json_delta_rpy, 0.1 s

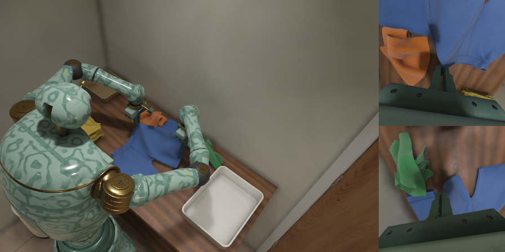R 546 -165 156, 0 0 -100, -100 0 0, 4. L 504 124 123, 0 0 -100, -100 0 0, 7. Base. Camera -179 -615 1249, 57 34 -75, 61 -78 10

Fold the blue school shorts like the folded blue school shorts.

{"right": {"position": {"x": -4.4, "y": -0.2, "z": 4.0}, "grip": 0.05}, "left": {"position": {"x": -4.4, "y": -0.2, "z": 2.0}, "grip": 0.05}}
